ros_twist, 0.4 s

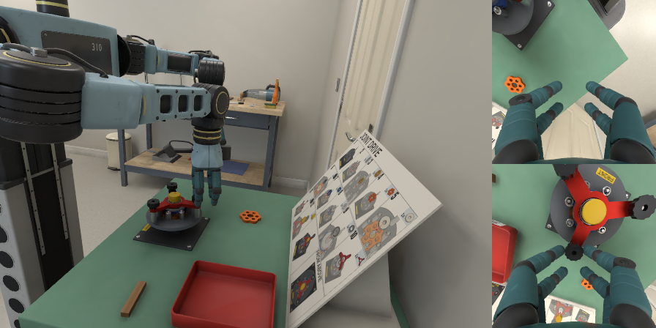R 438 -25 98, 0 0 -100, -48 88 0, 25, tips 19 -20 131, 19 20 131, -19 17 131, -19 -18 131. L 366 177 142, 0 0 -100, -75 66 0, 33, tips 19 24 131, 19 -24 131, -19 -24 131, -19 24 131. Base. Camera 647 -583 403, -20 92 -34, 97 24 9

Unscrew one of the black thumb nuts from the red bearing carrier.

right_twist: {linear: {x: -0.008, y: 0.018, z: 0.002}, angular: {x: 0.00, y: 0.00, z: 1.03}}
right_gripper: {position: 0.005}
right_thumb: {thumb_x: 0.000, thumb_y: 0.039, thumb_z: -0.017}
right_index: {index_x: 0.000, index_y: -0.060, index_z: -0.029}
right_middle: {middle_x: 0.000, middle_y: -0.063, middle_z: -0.031}
right_ring: {ring_x: 0.000, ring_y: 0.064, ring_z: -0.032}
left_twist: {linear: {x: 0.000, y: 0.000, z: 0.000}, angular: {x: 0.00, y: 0.00, z: 0.00}}
left_gripper: {position: 0.033}
left_thumb: {thumb_x: 0.000, thumb_y: 0.000, thumb_z: 0.000}
left_index: {index_x: 0.000, index_y: 0.000, index_z: 0.000}
left_middle: {middle_x: 0.000, middle_y: 0.000, middle_z: 0.000}
left_ring: {ring_x: 0.000, ring_y: 0.000, ring_z: 0.000}
cmd_vel: {linear: {x: 0.000, y: 0.000}, angular: {z: 0.000}}
